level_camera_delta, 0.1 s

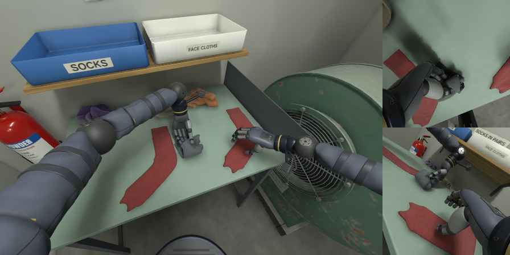R 209 543 375, -39 88 26, -73 -47 50, 62, tips 15 8 124, 21 85 125, 4 85 125, -12 86 122, -28 88 109. L -1 550 399, 32 55 -77, 21 -84 -51, 7, tips 15 -34 125, 22 -57 126, 4 -56 126, -12 -50 122, -28 -51 110. Base. Head 0 49. Camera 1400, 0 75 66, 100 0 0

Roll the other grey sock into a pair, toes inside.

R500500500500500500499t500499500r500501500l500500500 L495506506500498500493t500496499i500502499m500500499r500501500l500500500 B500500500 E501499
